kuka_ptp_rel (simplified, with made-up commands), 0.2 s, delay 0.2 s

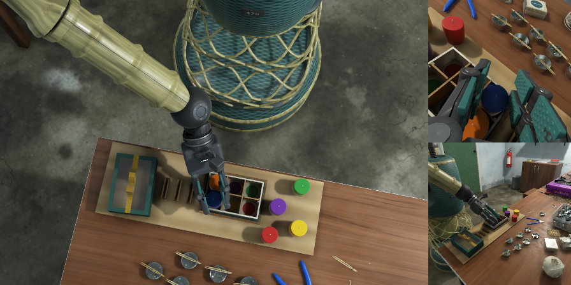R joints 140 27 38 134 37 38 113, 668 -20 74, 69 33 -65, 43 -91 0, 35. Torso joints 400. Camera 823 3 1236, -24 -4 -97, -16 99 0

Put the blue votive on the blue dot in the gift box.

PTP_REL {A1 0.02, A2 0.11, A3 -0.02, A4 0.10, A5 -0.13, A6 0.12, A7 0.01}
GRIP(50.3)
